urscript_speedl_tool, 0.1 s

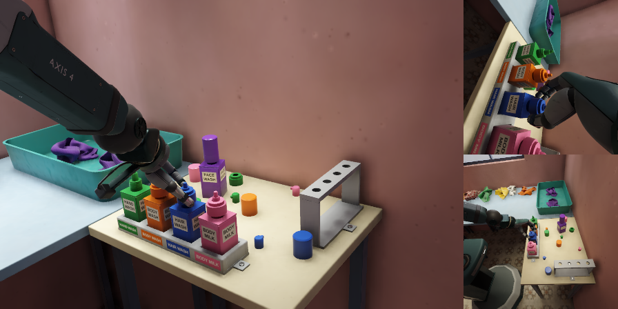R -117 353 735, 52 84 17, -31 0 95, 39, tips 15 20 124, 24 74 126, 7 73 125. Base. Camera 1269, -3 35 93, 100 7 0

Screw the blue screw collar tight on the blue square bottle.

speedl(in_tool([0.000, 0.000, 0.000, 0.08, 0.11, 0.05]), a=5)
rq_move(177)
set_thumb([-0.001, 0.026, 0.000])
set_index([0.000, -0.029, 0.000])
set_middle([0.000, -0.019, 0.005])
set_base([0.000, 0.000, 0.00])
